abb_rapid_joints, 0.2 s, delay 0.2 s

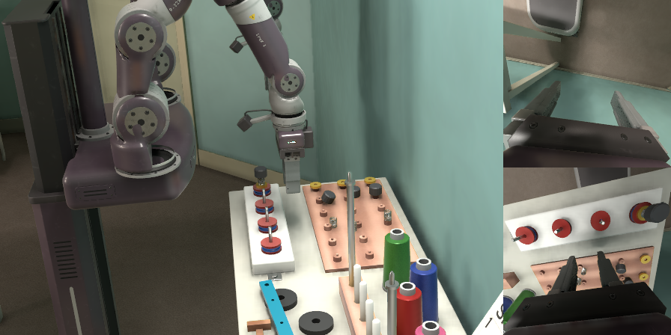R joints -3 7 28 120 -1 26 5, 344 -175 87, -1 -1 -100, 2 100 -1, 39. L joints 23 10 22 114 0 35 -23, 357 315 121, 0 0 -100, 0 100 0, 94. Torso joints 669. Base. Camera 199 -1622 776, 4 91 -41, 99 -8 -7
T_ROB_R: MoveAbsJ [-3.2,7.3,27.8,119.9,-1.1,25.6,5.2], vmax, fine, tool0;
T_ROB_R: g_MoveTo 38.6;
T_ROB_L: MoveAbsJ [22.9,9.6,22.1,113.7,-0.2,34.6,-22.7], vmax, fine, tool0;
T_ROB_L: g_MoveTo 94.0;
Set_torso [669.1];
Set_base [0.0,0.0,0.0];

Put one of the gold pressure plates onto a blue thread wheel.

T_ROB_R: MoveAbsJ [-17.1,18.0,26.7,108.4,-0.1,27.0,18.1], vmax, fine, tool0;
T_ROB_L: MoveAbsJ [22.9,9.6,22.1,113.6,-0.1,34.6,-22.9], vmax, fine, tool0;
Set_base [0.0,0.1,0.0];
